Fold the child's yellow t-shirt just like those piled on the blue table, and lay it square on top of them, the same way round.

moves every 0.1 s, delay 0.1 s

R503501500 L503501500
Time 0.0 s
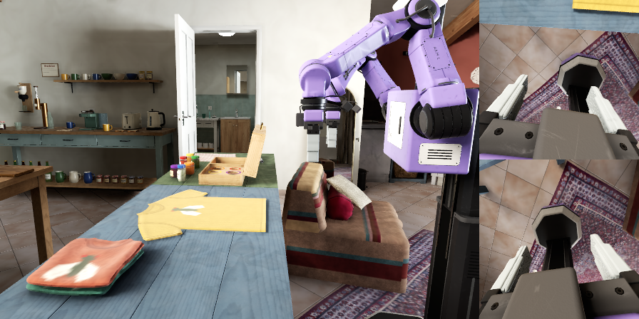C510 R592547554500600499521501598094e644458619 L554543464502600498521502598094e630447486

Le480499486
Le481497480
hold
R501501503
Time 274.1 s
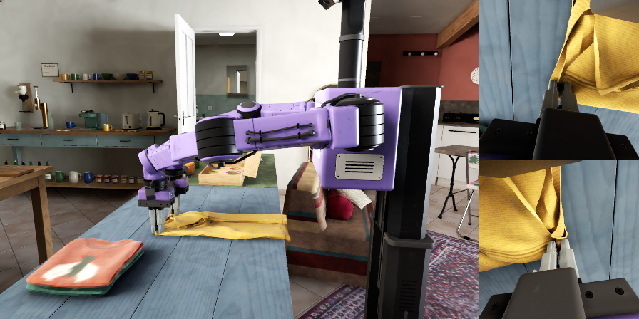C510 R447601506500600500400500508008e515517551 L442601472500600500600500491008e495523409

hold
hold
R504499500500500500497 L503499499500500500497
R506493500501500501500 L505494499
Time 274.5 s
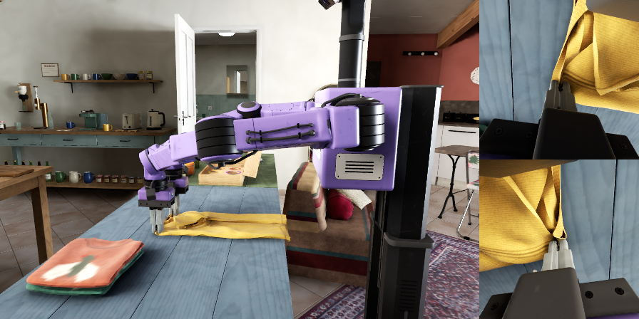C510 R447601506500600500400500508003e515517551 L442601472499600500600501491005e495523409

R508488500 L507488499500500501500
R509483500500500502505 L509483499500500502500
R512480500500500503500e501493508 L512480499500500503500
R513479500500500503500 L514478498500500503505e501490491
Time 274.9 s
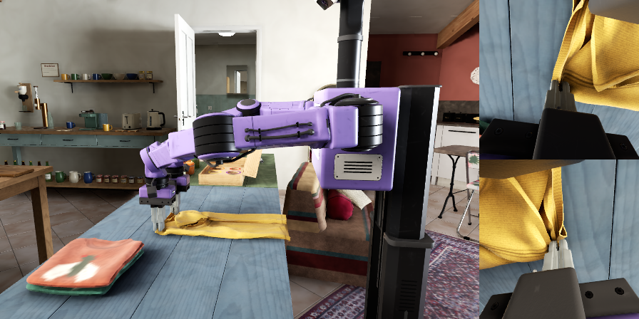C510 R448598506499600500400499508003e515514553 L443598472499600500600501491003e495520407

R514478500500500504500 L515478499500500504500e501492490
R515478499501500505500 L517477498500500505500
R517478499501500506500 L519477499501500506500
R518477499501500507500 L520476498501500507500
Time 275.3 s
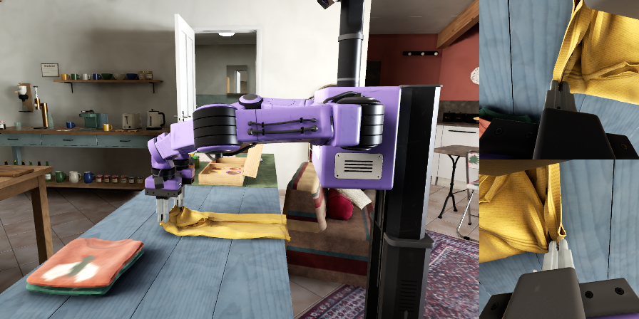C510 R452592506495600500400495508003e517509558 L447591472495600500599505491004e496516402

R519477499501500508500 L522476498501500508500
R520478499501500508500 L522477499500500508500
R520479500501500509500 L523477499500500509500
R520480499501500509500 L522478499500500509500e504489488
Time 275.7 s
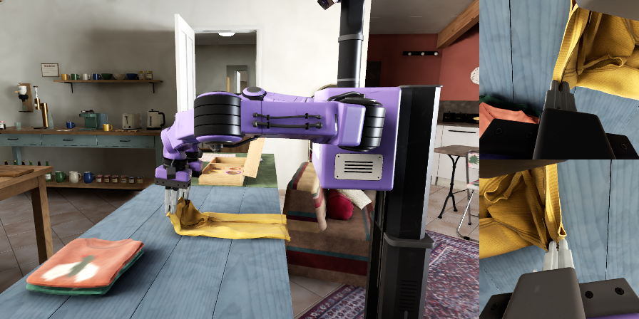C510 R457584505486599501401486508003e520502564 L453584471486599502599514492004e497510396

R520481499501500509500 L523479498501500509500
R520481499501500509500e509488511 L522480498501500509500
R519483499501500509500 L521482498501500509500
R518484499501500509500 L520484499501500509500
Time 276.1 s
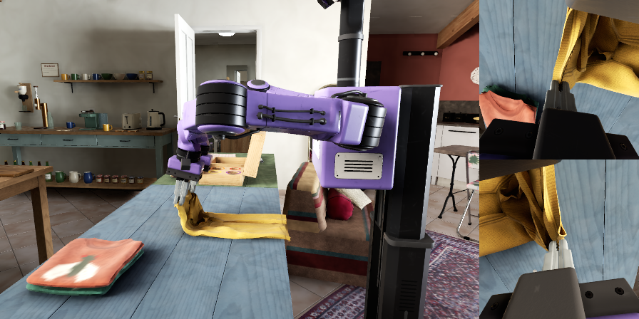C510 R462578505477597502403477508003e524495568 L459577471477597502597523492004e499506391

R517486500501500509500 L519485499500500509500
R516487500500500508500 L518487499500500508500
R515489499500500507500 L517488499500500507500
R513491499500500506500 L515490499501500506500
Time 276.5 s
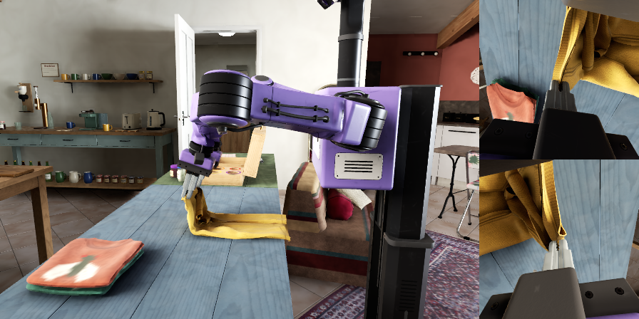C510 R467573505468595503406468508003e527491571 L465572470468595503594532492004e501502388

R509494499 L511493500500500505500
R505497500501500503500
L503499500
hold
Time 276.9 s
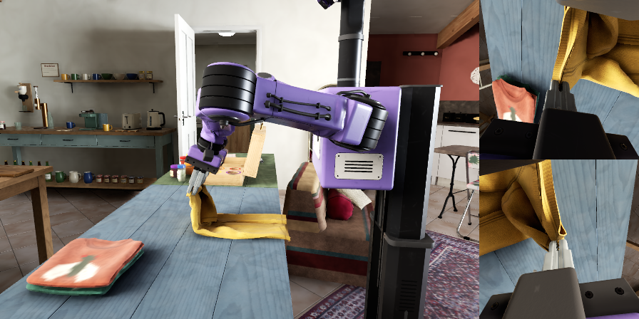C510 R470571505463593503407463508003e529489572 L468569470463593503592538492004e501500387

hold
hold
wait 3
B499500500
B492500499
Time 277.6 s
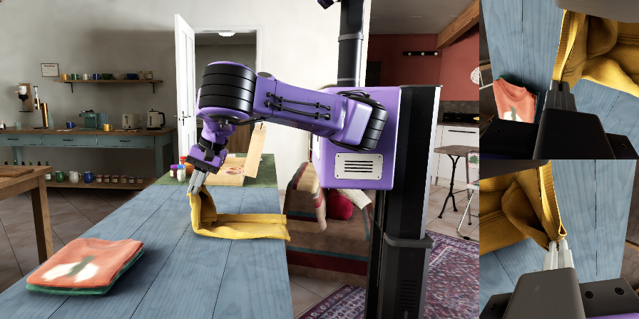C510 R470571505462593504408462508003e529488572 L468569470462593503592538492004e501499387

B479500497
B464500492
B452501485
B443501483
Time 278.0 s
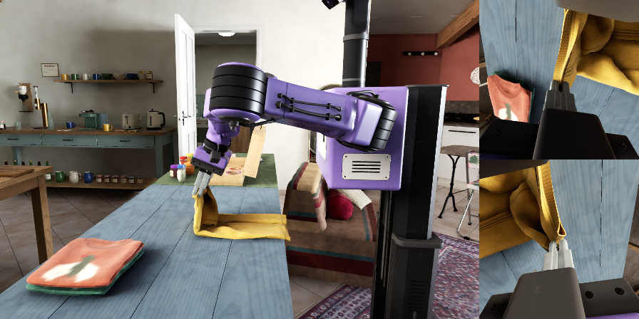C510 R476572502463593503407463507003e535488570 L475570468463593502593537493004e510499385

B437502483
B435502485
B437502486
B442502489
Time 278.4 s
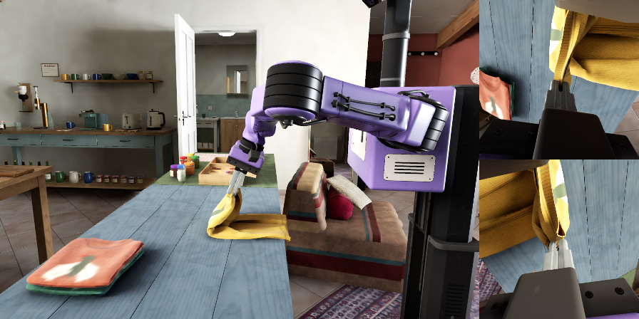C510 R503571502462593504408462509003e563488569 L500569468462593503592538490004e532499384

B451502490
B462502493
B477502496
hold
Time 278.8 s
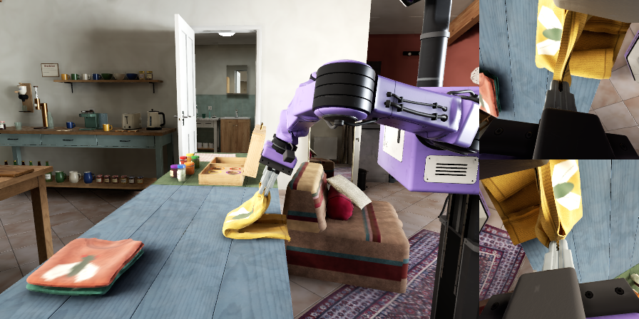C510 R525570501462592505408462512003e586488567 L521569467462592505592538488004e550499383

hold
hold
L500501503500500500500
hold
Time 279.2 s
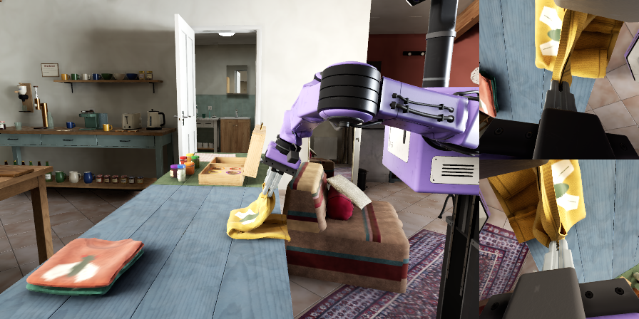C510 R526571502463593505408462512003e588489567 L522570467463593505592538488004e552499383

hold
hold
hold
hold
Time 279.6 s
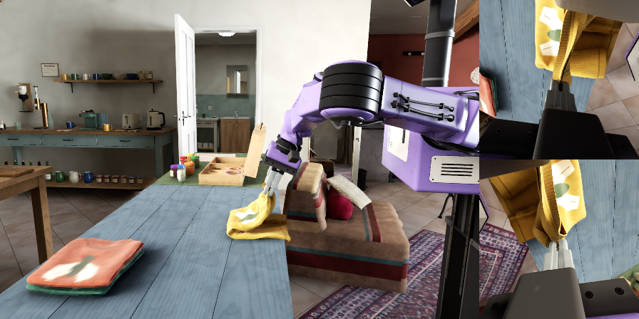C510 R526571501462593505408462512003e588488566 L523569467462592505592538488004e552499382

hold
hold
hold
hold
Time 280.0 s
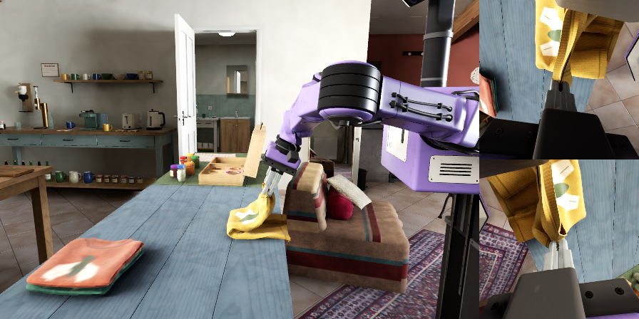C510 R526571502463593505408462512003e588488566 L522569467463593505592538488004e552499382

hold
R502502498500497501500 L501502498500498501500 B500500500
R503504495500495503500 L501504494500496503500
R504506491500495504500 L501506491500495504500
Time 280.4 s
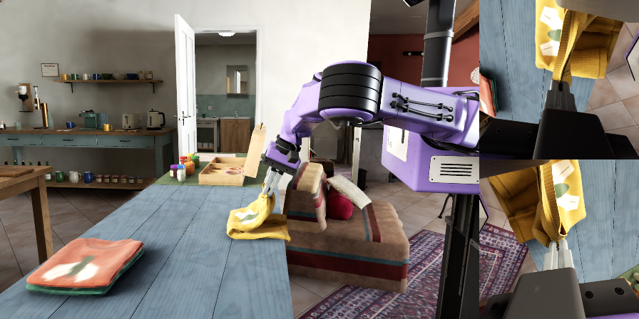C510 R526571501463593505408462512003e588489566 L522570467462593505592538488004e552499382

R504507489500497505500 L501508489501497506500
R505509489500499506500 L502509490501498506500
R505510490500500507500 L502511491501500507500
R506512493501500507500 L503512494500500507500
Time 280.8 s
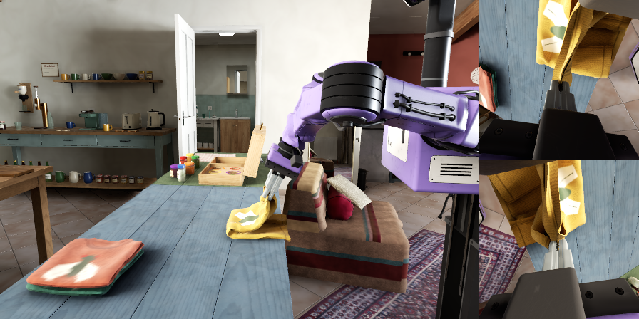C510 R527573498458591504410458508003e587489565 L522571464458591504590542492004e553500381

R506513496501500507500 L504513496500500507500
R506515498501500507500 L506515498500500507500
R507516500500500507500 L507517500501500508500
R507517500500500508500 L508518501501500508500e495515506
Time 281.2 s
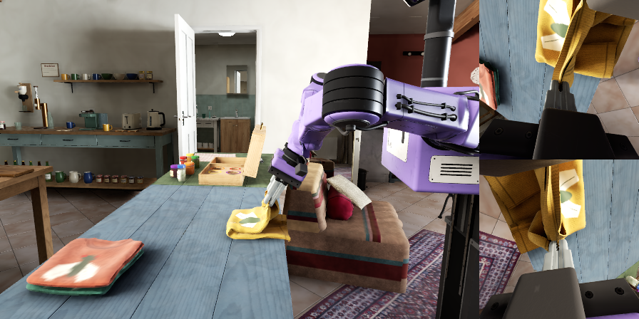C510 R528576497452587504413452507003e585490563 L523575462452587504587549492004e553501380

R507518501500500508500e494516500 L510520501501500508500
R508519501501500508500e493517500 L510520501501500508500
R508519502501500508500 L511520502501500507500
R508518503501500508500 L511519503501500508500
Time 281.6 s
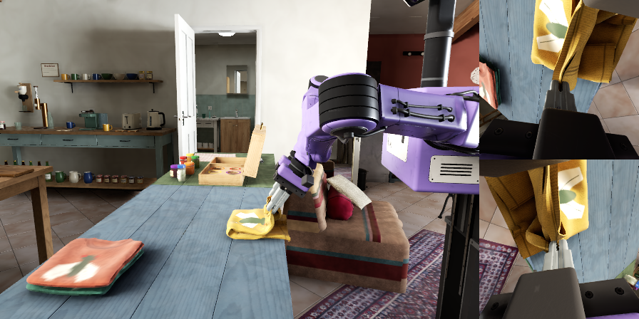C510 R530582497445583505417445507003e584493563 L525581463445583505583556493004e551505381

R508517504501500508500 L512518504501500508500
R508516505500500508500 L513517504500500508500
R508515506500500507500 L513516505500500507500
R508515506500500507500 L513515505500500507500
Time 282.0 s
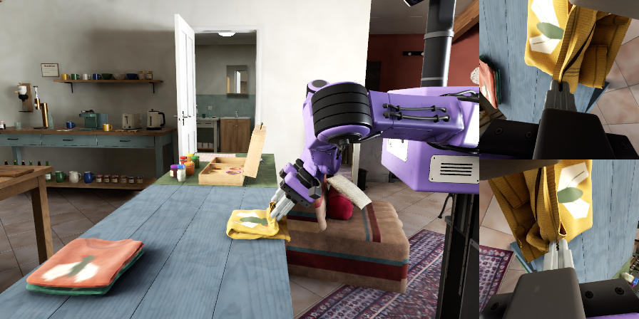C510 R532587498438578505422438507003e583497563 L528586464438578505578562493004e550508385

R508514506501500506500 L513514506501500506500
R508514505501500505500 L512514505501500506500
R507513504500500505500 L512513504501500505500
R507512503500500504500 L511513502500500504500
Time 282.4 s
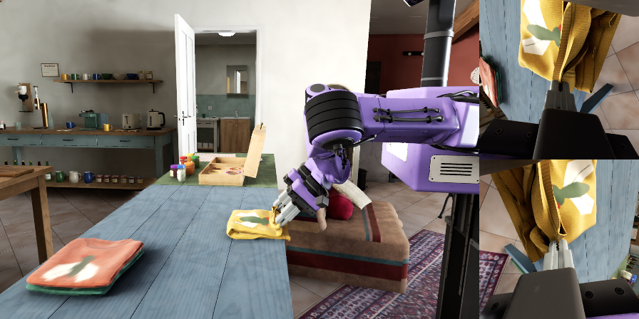C510 R533591500433574506426433506003e582501564 L532591465433574506574567494004e548512390

R506512503500500504500 L510512502500500503500
R506511502 L509511501500500503500e499512506
R505510501 L508510501
R504507501
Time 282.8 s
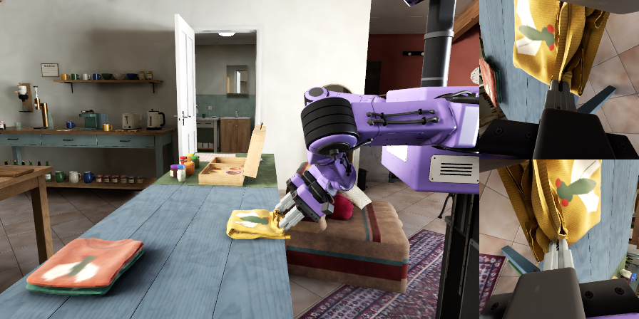C510 R535594500430571505429430506003e581504564 L534594466430571506571570494004e547515394

L504504501
hold
hold
hold
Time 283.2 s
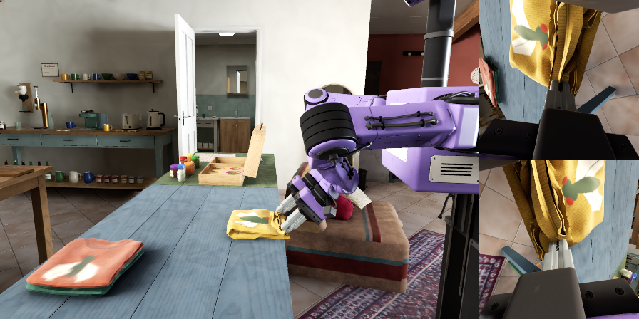C510 R536596501430571506429430506003e581505564 L535596466430571506570571494004e547517395

R501501500500500501516 L501501500500500500515
hold
hold
L502500500
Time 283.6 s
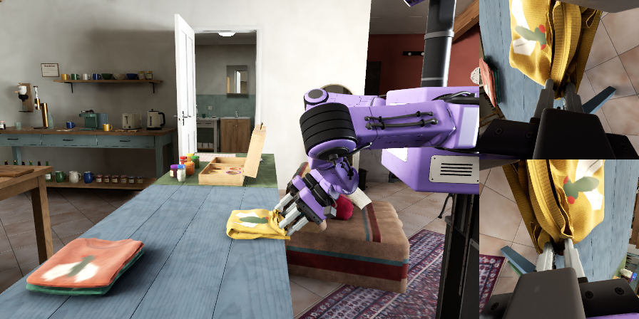C510 R536596501429571506430429506019e581505564 L535596466430571506570571494019e547517395

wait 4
R502501500
R505499500 L505499500
R509498499 L509497499
R512495499 L513495499
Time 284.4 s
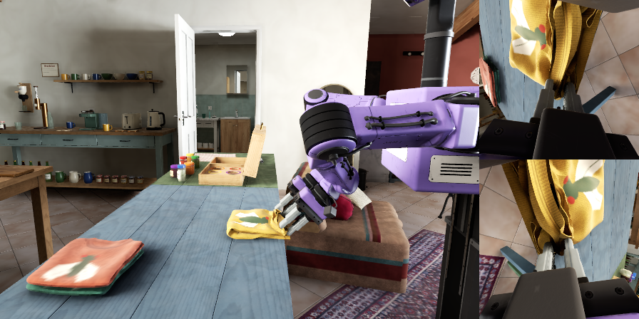C510 R536596501429570505430429506019e581505564 L536596466430571506571571494019e547517395

R515493499 L515493499
R516490499500501499500 L515490499
R516489499500500498500 L515488499499500499500
R515486498500500495500e506489506 L514486500499500495500e501493494
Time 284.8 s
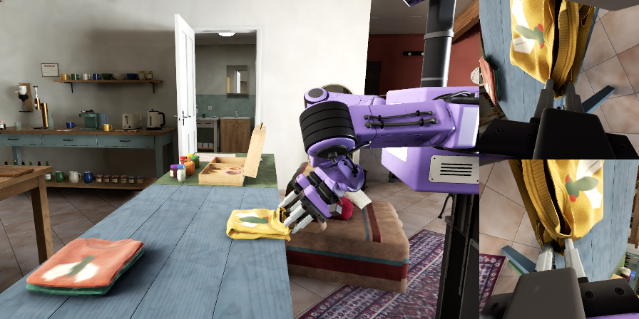C510 R540594500429571505430429506019e581504564 L539594465430571506571571494019e547516395

R514485497500500491500 L512484500499500491500
R510484497499500488500 L509483501499500488500
R507484497499500486500 L505484501499500486500
R503485498499500485500 L502485501499500486500
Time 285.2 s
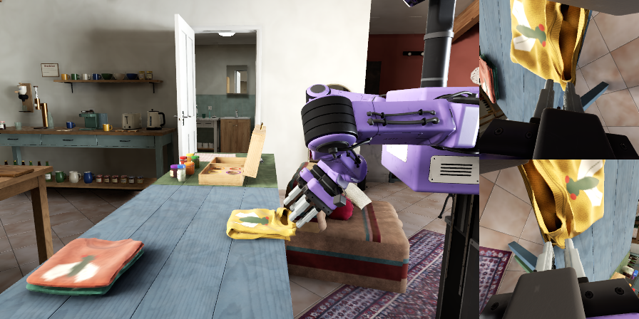C510 R543589500435576505425434506019e583500566 L543589465435576506575565493019e548513393

R500486498499500486500 L499487502499500486500
R498488498499500487500 L497488502499499487500
R498490498498500488500 L496491502499500488500
R498494499 L497494501499500492500
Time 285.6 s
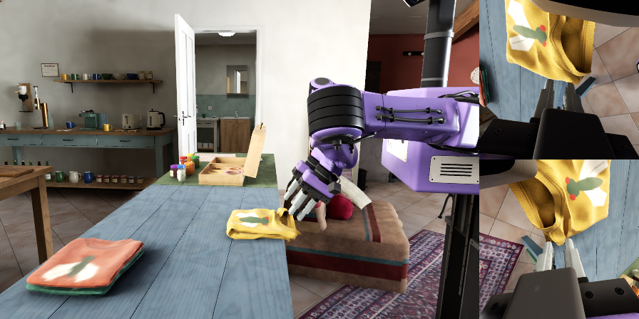C510 R544585499447584505416446507019e586494567 L542585466447584505584554493019e549508389

L499497501499500495500
hold
hold
L501500500
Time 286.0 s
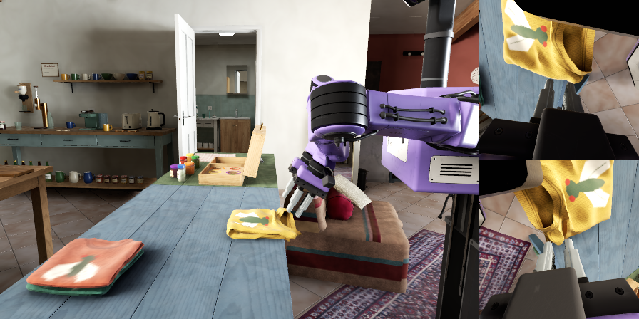C510 R543583499453588504412453508019e587492567 L541583466453588504588547492019e549507387

hold
hold
hold
R502501499
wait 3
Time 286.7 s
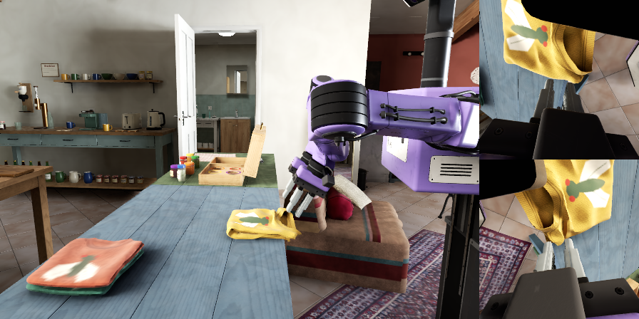C510 R543583499453588504412453508019e587492567 L541583466453588504588547492019e549507387

hold
R499500501500500498540 L499499501500500498540
R496498501500500496540 L496498502500500496540e501506495
R492497501500500494540 L491497502500500494540
R489496501500500493537 L488497502500500493540
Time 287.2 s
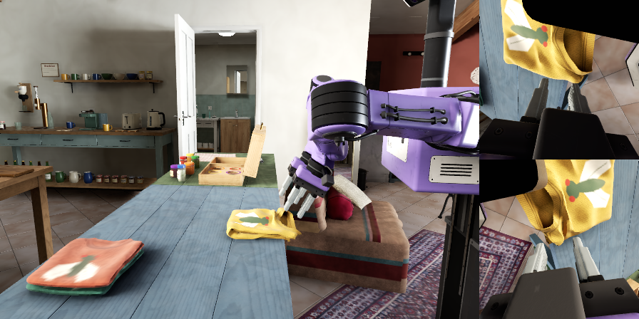C510 R542583499454589504411454508057e587492567 L541583466454589504589546492049e550507386

R486496501499500492500 L486496502500500492535
R484496501499500491500 L484496502500500491500
R482497501499500490500e494508498 L481497502499500490500
R481497501499500489500e492510496 L479497503499500489500
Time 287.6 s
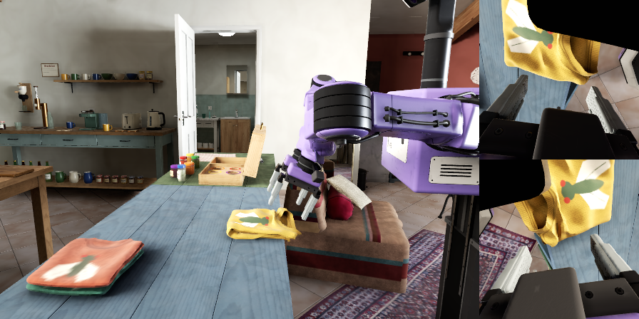C510 R538582499462592503408462508094e587491567 L536582466462592504592538492094e550507384

R479498501499500488500 L477498503499500489500
R477500502499500488500 L477499503499500488500e498508504
R475501502499500488500 L475501504499500488500e497510507
R474503502499500488500 L473502504499500488500e496512510
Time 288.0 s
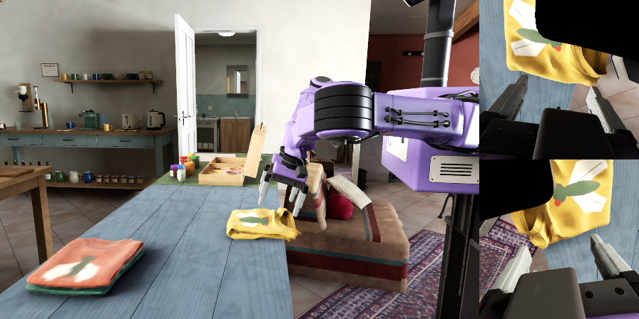C510 R532581499473596503404473508094e585493565 L529581467473596502596527492094e550508384

R473505502498500488500 L471505504499500488500e495513514
R472507502498500488500 L471507504499500488500
R473509502498500489500 L473510504499500488500
R476511501499500490500 L475511504500500490500
